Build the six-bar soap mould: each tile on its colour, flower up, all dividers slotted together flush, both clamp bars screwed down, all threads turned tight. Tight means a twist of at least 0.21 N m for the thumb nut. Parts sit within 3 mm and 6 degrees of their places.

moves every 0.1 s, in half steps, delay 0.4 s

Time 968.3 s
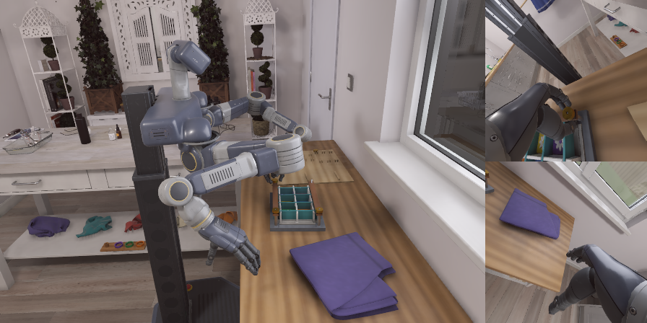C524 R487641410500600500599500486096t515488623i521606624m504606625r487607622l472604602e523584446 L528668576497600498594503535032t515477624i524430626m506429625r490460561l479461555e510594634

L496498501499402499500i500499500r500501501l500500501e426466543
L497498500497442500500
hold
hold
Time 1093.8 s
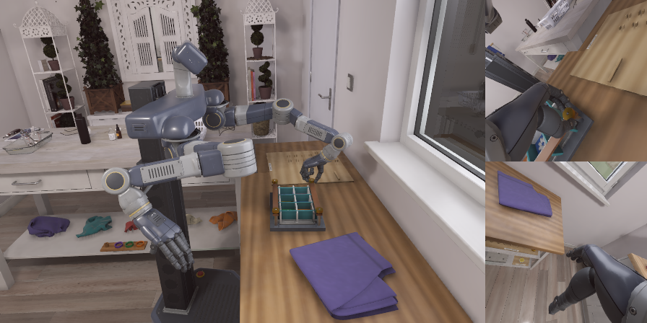C524 R447641419500600500590500457096t515488623i521606624m504606625r487607622l472604602e492584443 L568669572496600503586505450019t516470624i524436625m506436625r490458556l478458551e539598603

L500498506499386499500t501503500m500496500r500501502l501502502e481506604
L498500504499386499500r500501506l500501503
L497498503500384500500m500499500r500501505l501502506e458498620
L499498501499384501500e446490616
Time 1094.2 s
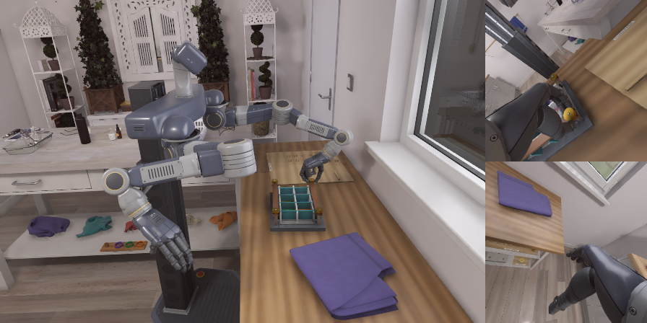C524 R447641419500600500590500457096t515488623i521606624m504606625r487607622l472604602e492584443 L568668572496600500600504503026t515474624i524433625m506434625r490459556l478458551e538601616

Re503496503 L499498501497384500500m500499500r500500502l500500503e437480606
L497498503499384499500r500500502l500500502
L497498503499392499500l500500502e443448565
L499496501496432498500r500500502
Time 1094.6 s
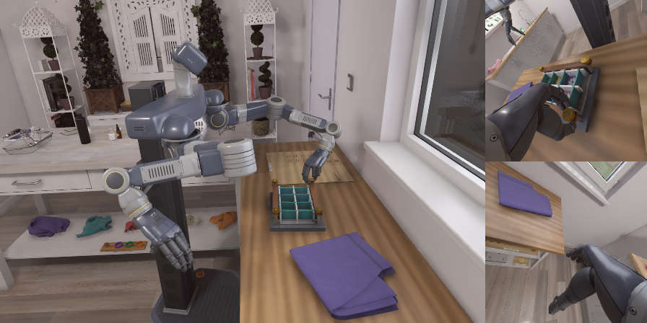C524 R447641420500600500590500457096t515488623i521606624m504606625r487607622l472604602e492584443 L568668573497600498571504571032t515477624i524430625m506431625r491460561l478460554e532601635

L497498500r500500502
L499500501500496500500
L499500501r500500502
hold
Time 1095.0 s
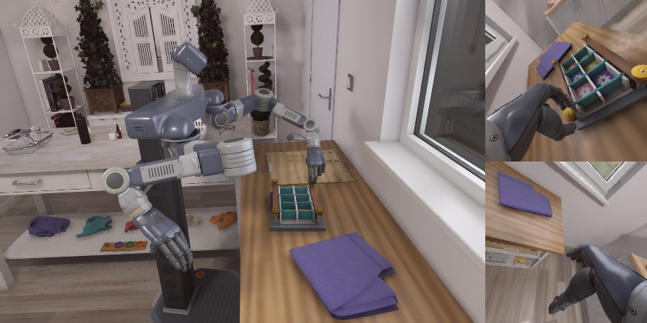C524 R447641420500600500590500457096t515488623i521606624m504606625r487607622l472604602e492583443 L568668573500600496494504600032t515477624i524430625m506430625r491460563l478460558e520593654

hold
hold
hold
L500500500
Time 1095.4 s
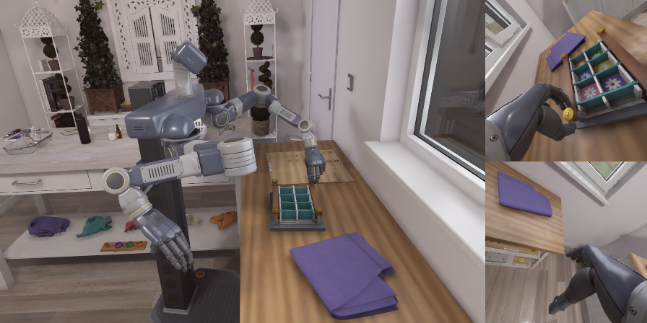C524 R447641420500600500590500457096t515488623i521606624m504606625r487607622l472604602e492583443 L568668572501600496483504598032t515477624i524430625m506430625r491460566l479460559e518591655

hold
hold
hold
L497498500500504500500t500495500i499504500m500504500
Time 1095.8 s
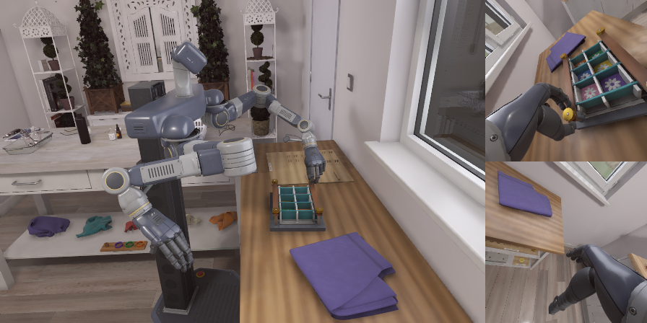C524 R447641420500600500590500457096t515488623i521606624m504606625r487607622l472604602e492583443 L568668572501600496483505598032t515477624i524430625m506430625r491460566l479460559e518591655

L497500500500510500500
L499500501500520500500i500504500m500504500
L499500501500534500500t499499500i500504500m500504500e513524488
L500500500500552500500t499502500i500504500m500504500
L500500500500566500500t499500500i500499500m500499500e539528454
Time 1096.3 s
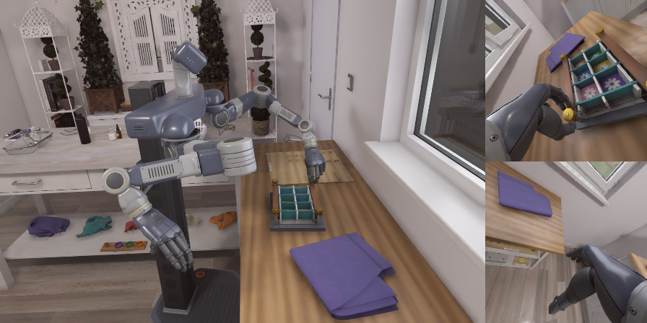C524 R447641420500600500590500457096t515488623i521606624m504606625r487607622l472604602e492583443 L568668572501600496486504599028t516475624i524432625m506431625r491460566l479460559e518592655

L499500501500580500500t501486496i499504498m500504498r499500498l500500499
L499498501501590499500t502473491i498510496m499510495r500500497l500500498e553518419
L497498500501594499500t504466486i498516494m499515493
L496498498500596500500t503469487m499514494r500500497l501499498e547506395
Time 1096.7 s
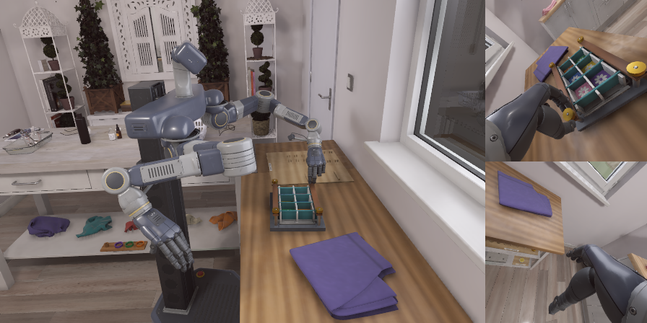C524 R447641420500600500590500457096t515488623i521606624m504606625r487607622l472604602e492583443 L568669572499600496517505598024t515475624i524436625m506436625r491460566l479460559e522597652

L496498498501596501500t503469487i498517494r500500497l501499498
L494498500501596499500l501499498
L494496500501596499500r500500497l500500498e520494406
L496496501503596500500t502469487l500500498
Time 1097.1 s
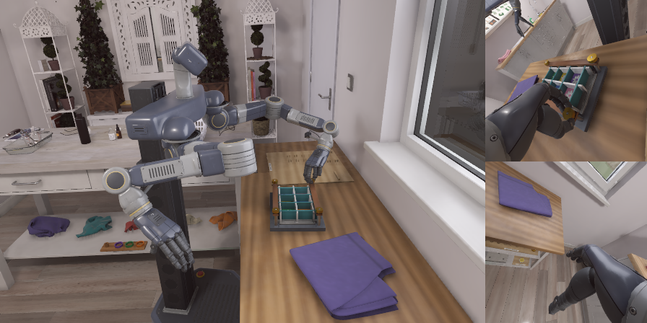C524 R447641420500600500590500457096t515488623i521606624m504606625r487607622l472604602e492583443 L568669572497600497581504558018t516470623i524435625m505438624r490460563l479460557e534602630

L496496501503596500500t502470487i498516495m501511495r500500497l500500498e508484425
L496498501501588499500
L496496501501556499500t501472489i498515495m500510496r500499498l500499498
Lt501473490i497514495
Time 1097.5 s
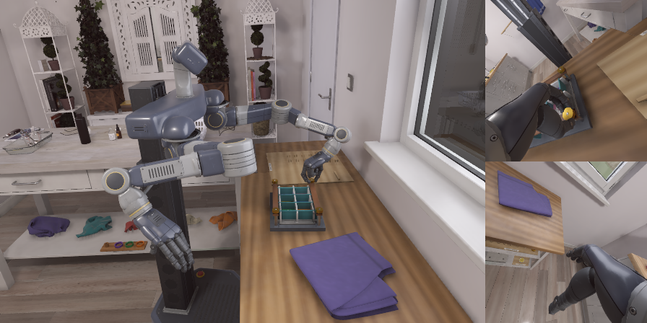C524 R447641420500600500590500457096t515488623i521606624m504606625r487607622l472604602e492583443 L568669572496600499600504499018t516470624i524436624m505438624r490460560l479459555e538601615

L497498503500504500500t501474490m499509496l500499498
Lt501476491i498513496r499499499
Lt501477492m500508497
L497498503501498499500t500483494i499509497m500506497
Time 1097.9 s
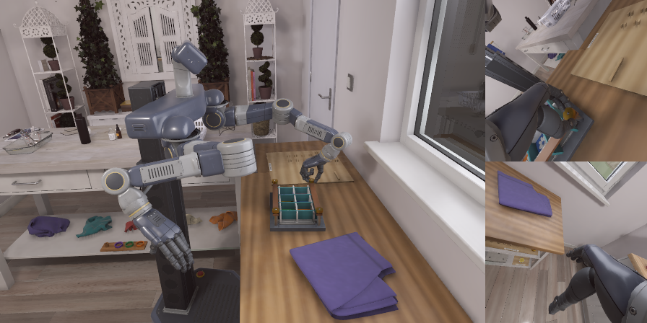C524 R447641419500600500590500457096t515488623i521606624m504606625r487607622l472604602e492583443 L568669572496600502586504450018t516470624i524436625m506438624r491460558l479459552e539598604

L497496506501488499500t500494498i499503499m500502499r501500500
L497496506501472499500t500501500i499499500m500499500
Re503500503 L497496506500436497500t500501500i499497500m500498500e499510528
L498498504499402499500t501502500i500496500m500497500
Re503500503 L498500507499388499500t501503500i500495500m500495500e490512582
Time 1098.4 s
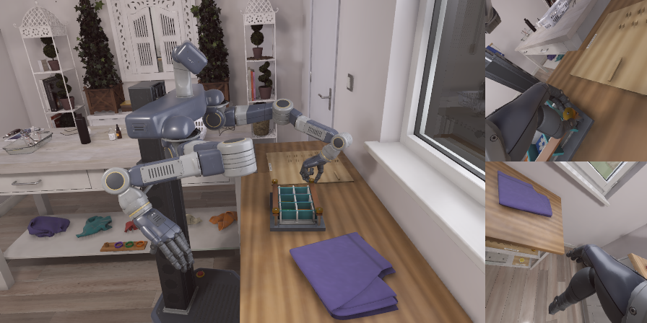C524 R447641419500600500590500457096t515488623i521606624m504606625r487607622l472604602e492583443 L568669572496600502587505450019t515471624i524436625m506438624r490459557l478458551e539599604

L498500507499386499500t501503500i500497500m500495500r499500503l501502503
L498498504499386499500m500496501r499501504l500502505e468502616
L497498503497384500500r499499505l500501504e458494620
L497498503497384500500r500501505l500501502
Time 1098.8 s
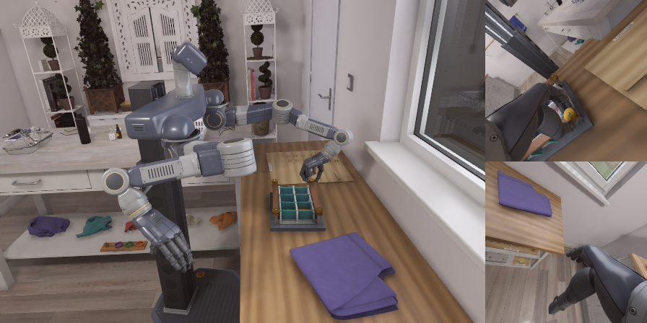C524 R447641419500600500590500457096t515488623i521606624m504606625r487607622l472604602e492583443 L568668572496600500600504503025t515474624i523433625m506435624r491459557l478458551e538601616

L499498501499384499500m501499500r500501504l501502503e435486607
L499498501499384499500i500499500r500501503e435466589
L499498501496394498500r500500502e448442558
L496500501496434498500l500500501
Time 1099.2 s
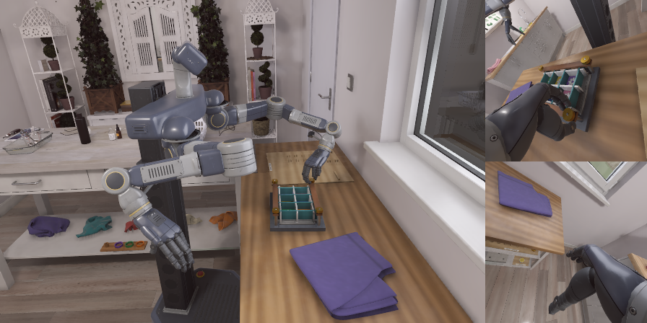C524 R447641420500600500590500457096t515488623i521606624m504606625r487607622l472604602e492583443 L568668573498600498570503571031t515477624i523430625m506430625r490459561l478460555e532601635

L496498501499476499500
Ll500499501
hold
Ll500499501
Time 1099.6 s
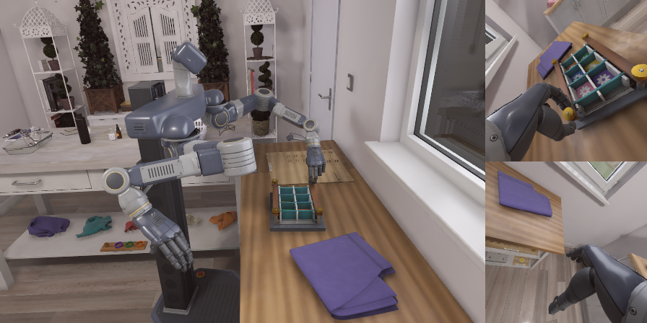C524 R447641420500600500590500457096t515488623i521606624m504606625r487607622l472604602e492583443 L568668573501600497494503600032t515477624i523430625m507430625r490460565l479462558e520593654

L499498501
L499498501500502500500t500496500i500507500m500505500
L500500500500506500500i500509500
L500500500499514501500t500496500i500504500
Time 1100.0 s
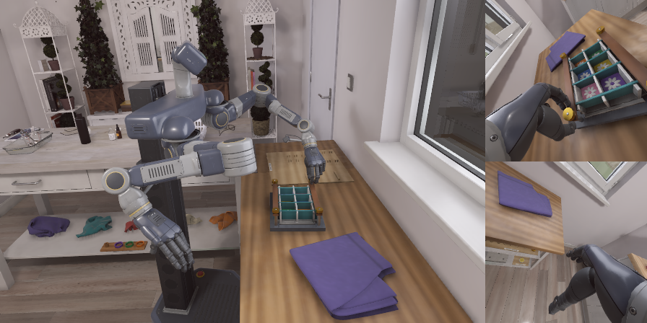C524 R447641420500600500590500457096t515488623i521606624m504606625r487607622l472604602e492583443 L568668573501600496483504599033t515477624i523429625m507429625r490460566l479461559e518590655

L499500501499526501500t500497500i500498500m500505500
L499500501500542500500t500497500
L499500501500560500500t500497500m500499500e533536465
L499500501500576500500t500495499i500504500m500503499
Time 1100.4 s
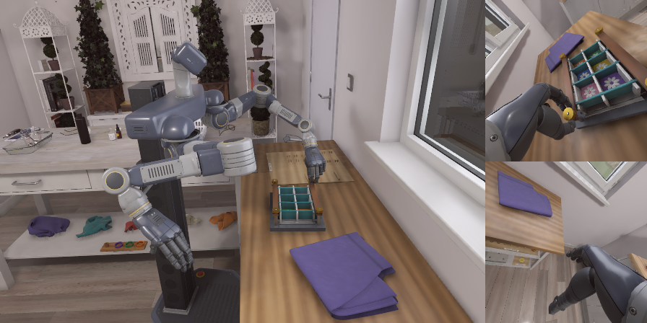C524 R447641420500600500590500457096t515488623i521606624m504606625r487607622l472604602e492583443 L568668573501600496487504599025t515474624i524435625m507434625r490460566l479461559e518591655

L499500501500586500500t501482495i499510498m499509496r500500498l500500498e552520426
L497500500500592500500t502471488i498516495m499516493r500500497
L497498500501596499500t502468486i498517494m499517492l501500497
L496498501501596499500i498518494m499517493r500500497e546502393
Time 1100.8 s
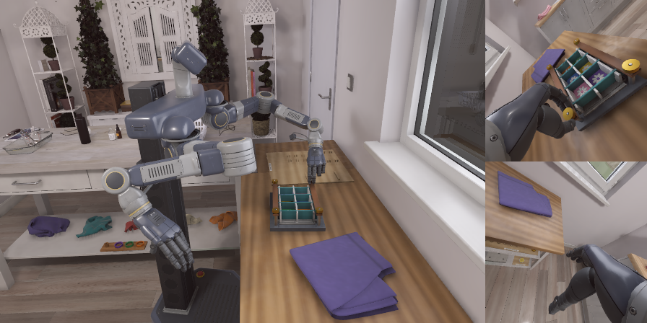C524 R447641420500600500590500457096t515488623i521606624m504606625r487607622l472604602e492583443 L568668573499600496532505595023t516472624i524433625m507434625r490460566l479461559e525600648

L496498501503596500500r500500497l501499498
L496498501503596500500t502470487i497516494m500515493l501499498
L496498501500594500500t502473489i497514495m501514494r500500497l500500498e516492410
L496498501500594500500t502475491i498512496m500512495l500500498
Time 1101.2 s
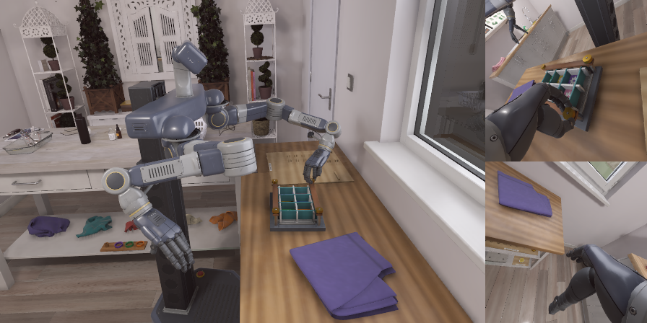C524 R447641419500600500590500457096t515488623i521606624m504606625r487607622l472604602e492583443 L569669573497600497581504558018t516469624i524435625m506437625r490460563l479461557e533602633

L496498504501596499500t501478492i498511497m499510496r500499497l500500498
L496498504501574499500t501479493i498510497l500499498e502484463
L497498503500534500500t500481494i498509498m500509497l500499498
L498498504500508500500t500482494m501508497r499499499
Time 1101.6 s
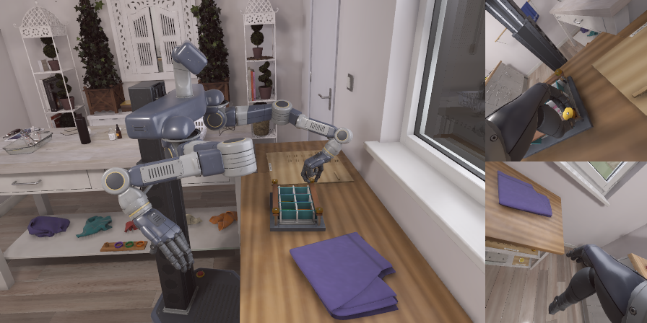C524 R447641419500600500590500457096t515488623i521606624m504606625r487607622l472604602e492583443 L568669572496600499599504490018t516470624i524436625m507437625r490460560l479460554e539601612

Li499509497m501507497l500499499
Lt500483494i499508497r499499499
L498498504500494500500t500491498i500504499m500504499
L497498506501482499500t501500500i500500501m499500500r501500500l500501500
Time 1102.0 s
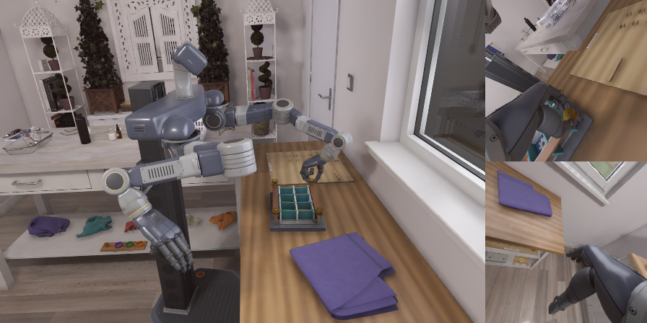C524 R447641419500600500590500457096t515488623i521606624m504606625r487607622l472604602e492584443 L568668572496600502586504450019t516471624i523436625m505438625r490459557l479459552e539598604

L497498506501454499500t500501500i500498500m499499500r501501501
L498498504500418500500t501502500i499497500m500497500e498514537
L498500504499394499500t501502500i500495500m500496500
L498500504499386499500t501504500i500495500m500494500r500500502l501500501e486510594
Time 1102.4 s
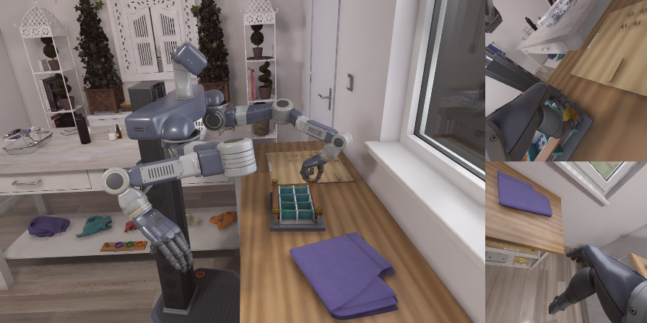C524 R447641419500600500590500457096t515488623i521606624m504606625r487607622l472604602e492583443 L568668572496600502589504455021t515472624i524436626m506437626r490458556l478459551e539599605

L498500504497386500500t500503500l501501503
L497498503497386500500r499501506e462502619
L497496500497386500500m501499500r499501504l500501506
L497496500499384499500e441486613
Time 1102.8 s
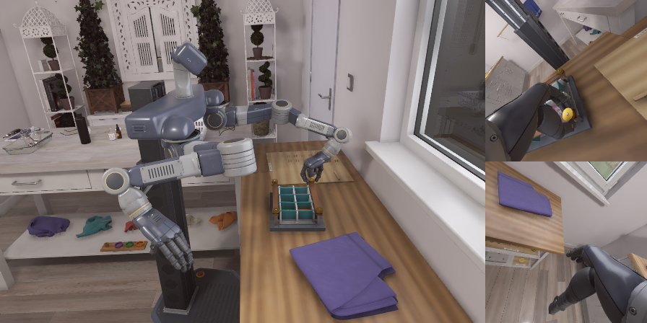C524 R447641419500600500590500457096t515488623i521606624m504606625r487607622l472604602e492583443 L568669573497600500599503514027t516475624i523432626m506433626r491459557l478459551e539601613

Re503500503 L497498500499384499500r500500502e436470599
L499498501499384499500r500500502l500500502e437454579
L497496500496412498500r500500502e457450545
L496496498496458498500r500500502
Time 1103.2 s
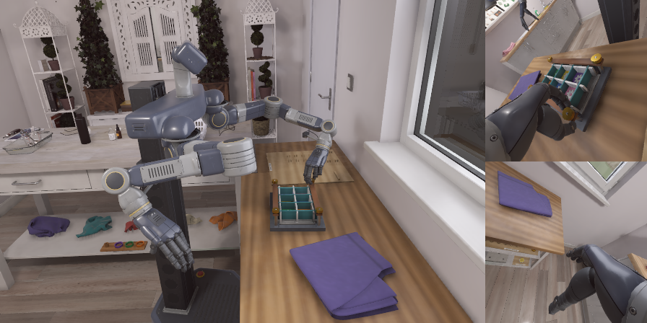C524 R447641420500600500590500457096t515488623i521606624m504606625r487607622l472604602e492583443 L568669573498600498554503584032t516477624i523429625m506430626r490460562l479461556e531602638

L497498500
hold
hold
L499500501500504500500t499495500i501505500m500506500
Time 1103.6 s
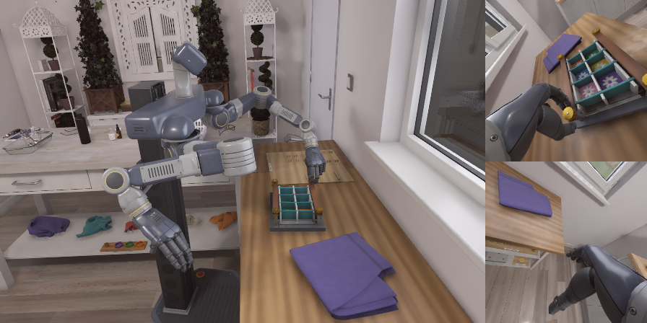C524 R446641420500600500590500457096t515488623i521606624m504606625r487607622l472604602e492583443 L568668573501600497485504599033t516477624i523429625m507429626r490460565l478461559e519592654

L499500501499510501500
L497500500497520500500i500505500m500506500
L499500501499534499500t500496500i500505500m500501500
L499500501500552500500t500496500e527532473
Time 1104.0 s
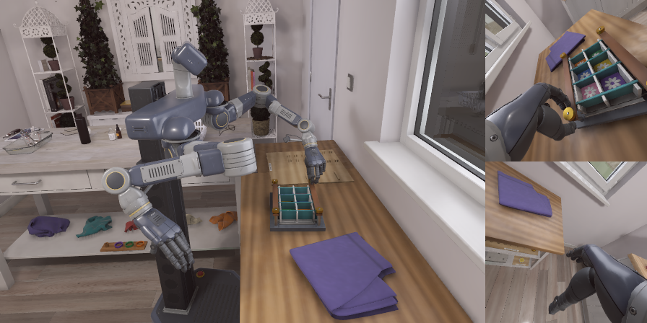C524 R447641420500600500590500457096t515488623i521606624m504606625r487607622l472604602e492583444 L568668573501600496484504599032t516477624i523429625m507430626r490460566l478461559e518591655

L499500501500568500500t501495499i499504499m500505498
L500500500501584499500t502482494i498509497m499512495r500499498l501500498e551524432
L500500500501598499500t502472489i498514495m499517493r500500497
L500498500500604500500m499515493l501499497e557508394
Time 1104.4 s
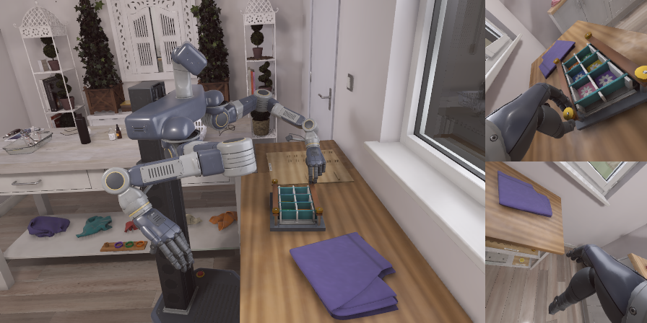C524 R447641420500600500590500457096t515488623i521606624m504606625r487607622l472604602e492583444 L568668573500600495505505600023t515472624i524435626m507434626r490460566l478461559e519596654

L499498499500604500500i498514495m499516494r500500497
L497498500501604499500t500475490m499515494r500500497l501500498e538500384
L497498500501604499500t499476491i498513496l500500498
L497498500501604499500t499477492i498511497m500513495r500500497l500500498e519488399
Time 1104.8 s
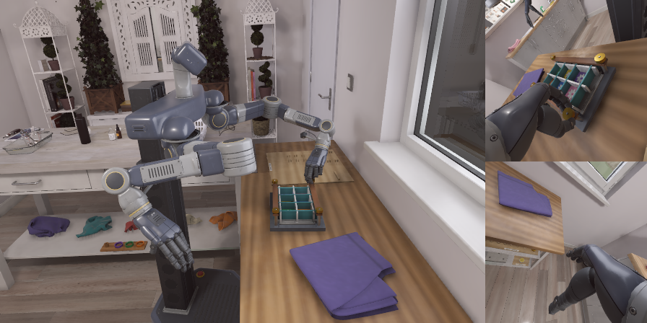C524 R447641420500600500590500457096t515488623i521606624m504606625r487607622l472604602e492583443 L568669573498600496566505575018t517470624i524437625m506436625r490460564l479461558e530602640

L497498500501596499500t498479492i498510497m501512495l500500498
L497498500501560499500t498480493i498509497m501511496r500499497l500499498
L496498501501522499500t498483494i499508497m500510496l500499498
Lt497484495i499507498m499509497r500499498l500499498
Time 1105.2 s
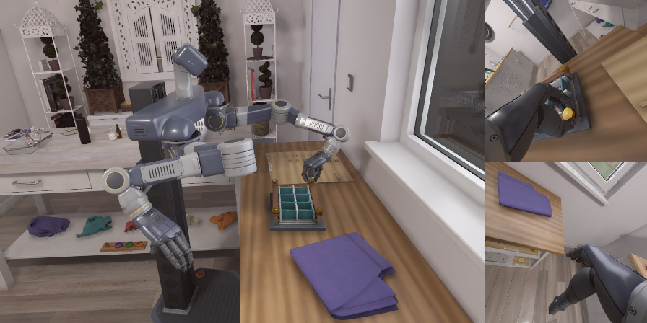C524 R447641419500600500590500457096t515488623i521606624m504606625r487607622l472604602e492584444 L568669573496600499600504497018t517470624i524437625m505437625r490460560l479460554e539601612

Li499506498r500499499
L497498500501498499500t499488497i499504499m500506498
L497498500501488499500t500496499i500502499m500502499
L497498500500472500500t501501500i500499500m500499500r500501501l500500501
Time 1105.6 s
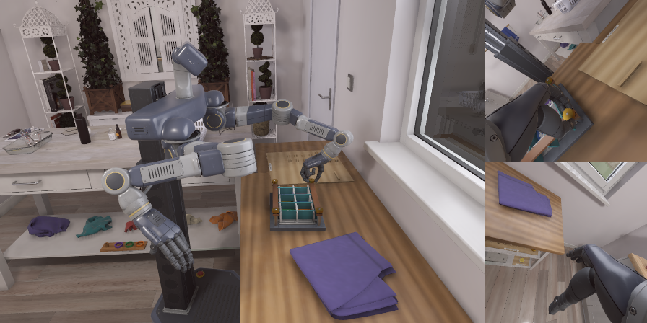C524 R447641419500600500590500457096t515488623i521606624m504606625r487607622l472604602e492584443 L568669573496600500595504470019t516471624i524438625m506437626r490459558l478459552e539600607

L499498501500442500500t501502500i500498500m500498500e496510534
L499498501500412500500t501503500i500497500m500497500
L498500504500398500500t500504500i500496500m500496500e483504588
L498500504499396499500i500495500m500495500r500500502l500500502
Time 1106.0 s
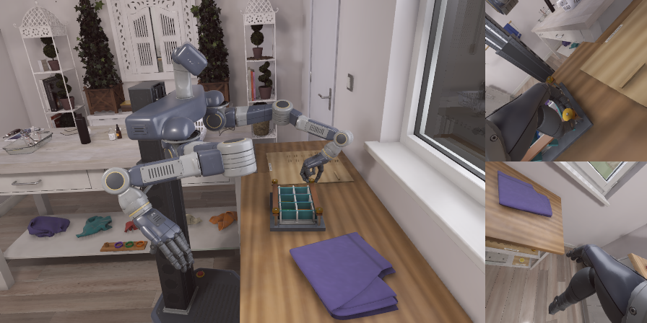C524 R447641419500600500590500457096t515488623i521606624m504606625r487607622l472604602e492584443 L568669573496600501597504477021t515472624i524437625m506436626r490459557l478459551e539600608

L498498504499396499500i500496500m500497499r500499505l501503503e462496613
L497498503499394499500l501502504
L497498503499394499500r500500503l500501502e444490602
L499496501499396499500r500500502l500500502
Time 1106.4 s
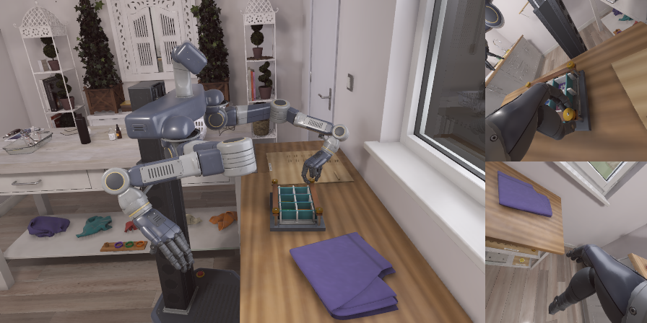C524 R447641419500600500590500457096t515488623i521606624m504606625r487607622l472604602e492583443 L568669572496600499591504541028t516476624i524433625m506432626r490460558l478459552e537602621

L497498503499396499500r500500502l500500502e443464574
Re503506500 L497500503499404499500e454440547
L497500503499440499500r500500502l501500502
hold
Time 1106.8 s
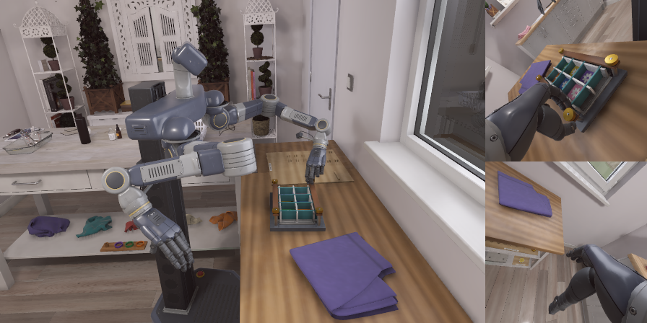C524 R447641420500600500590500457096t515488623i521606624m504606625r487607622l472604602e492583444 L568668572499600497534503594032t516477624i524430625m506430625r490459563l478461556e527601644

hold
Ll500500501
L499498501499500499500
hold
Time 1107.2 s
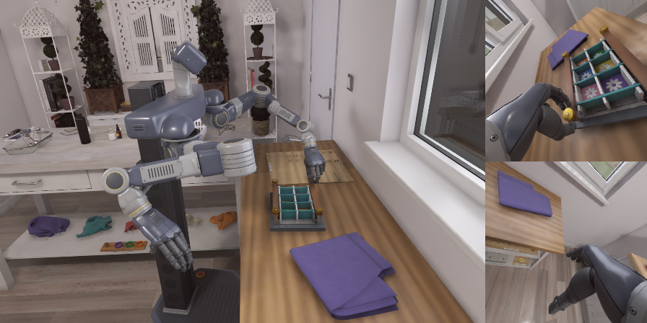C524 R446641419500600500590500457096t515488623i521606624m504606625r487607622l472604602e492584443 L568668572501600496478504598032t515477624i524430625m506430625r490459565l479461559e518590655

L497498500500502500500t500495500i500504500m500504500
L497500500500506500500
L499500501500514500500i500504500m500504500
L499500501500526500500t499496500i500504500m500505500
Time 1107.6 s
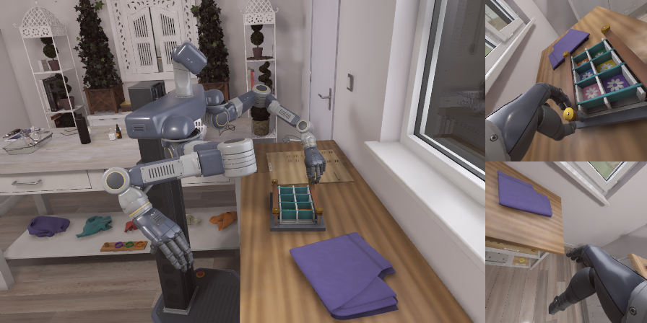C524 R447641420500600500590500457096t515488623i521606624m504606625r487607622l472604602e492584443 L568668573501600496478504597032t515477624i524430625m506430625r490459566l479461560e517591656

L500500500500544500500t499501500i500504500
L500500500500560500500t500493498i499503499m500502499e531538469
L499500501500570500500t502480493i498508497m500507496r500500498l500499498
L499500501501576499500t503468487i498513495m500512494r500500497l501500497e545518440
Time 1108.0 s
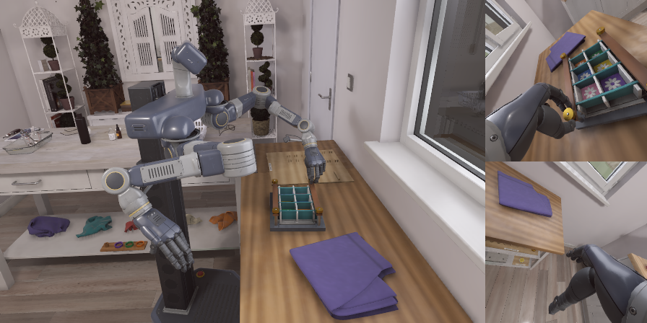C524 R447641420500600500590500457096t515488623i521606624m504606625r487607622l472604602e492584443 L568668573501600496486504599024t516473624i524434625m506434625r490459566l479461560e518593655

L497498500501578499500t502470488i498514495l501500497
L497498500501578501500t502469487i498515495m499514494r499500497l501500497e545506421
L497498500501578501500r499500497
L496498501501578499500l500500498
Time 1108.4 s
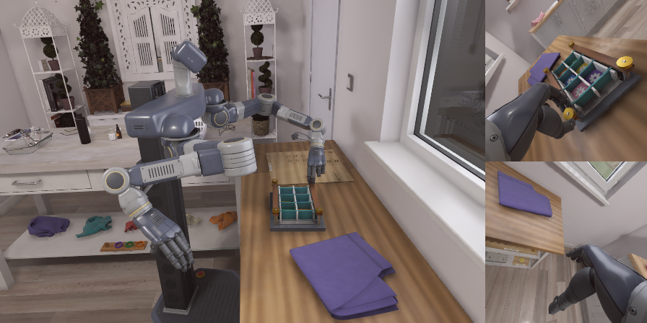C524 R447641420500600500590500457096t515488623i521606624m504606625r487607622l472604602e492583443 L568669572499600496532505594020t516471624i523436625m506436624r490459565l479461559e524600649

L496498501501560499500r500499497l500500498e523498433
L496498501501528501500
L496498501t502471488m500512495r500499497l500499498
hold
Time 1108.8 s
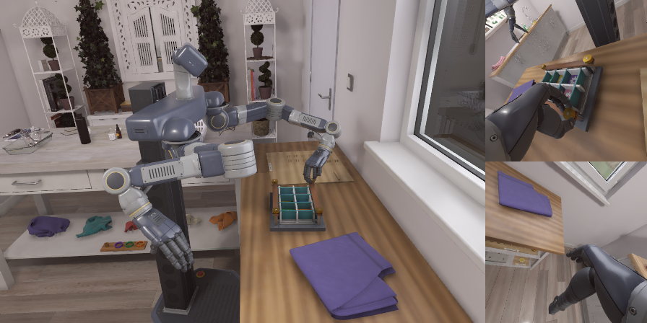C524 R447641420500600500590500457096t515488623i521606624m504606625r487607622l472604602e492585444 L568669572497600497580504560018t516469623i524436625m505437624r490459561l479461555e533603633

Lt501472489i498513496r500499498l500499498
L496498501501510499500
L496498501501528499500t501474490m501511496l500499499
L496498501501544499500i498512496m501510496r500499499
